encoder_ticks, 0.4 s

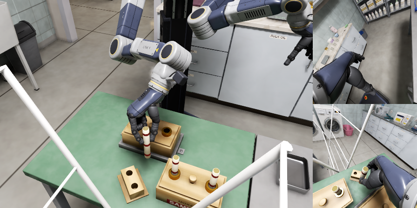R joints 16 49 -43 70 -10 -94 108, 656 -247 174, 43 7 -90, 15 -99 0, 6, tips 15 32 124, 16 61 125, 7 45 63, -10 42 57, -21 41 52. L joints -44 66 65 98 -96 -94 51, 447 316 256, 4 -2 -100, 20 -98 3, 96, tips 15 12 123, 21 -106 124, 4 -106 125, -13 -107 122, -28 -104 102. Torso joints 656. Base. Camera 1086 -282 682, -74 11 -66, 14 99 1
2233,2610,1555,2846,1935,980,3277,6,15,32,124,16,61,125,7,45,63,-10,42,57,-21,41,52,1553,2803,2789,3160,958,984,2630,96,15,12,123,21,-106,124,4,-106,125,-13,-107,122,-28,-104,102,656,0,0,2048

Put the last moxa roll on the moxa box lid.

2269,2503,1485,3092,1918,886,3225,0,16,40,122,17,53,123,7,45,63,-10,42,57,-21,40,52,1554,2805,2787,3159,957,984,2630,96,15,12,123,21,-106,124,4,-106,125,-13,-107,122,-28,-104,102,655,0,0,2048
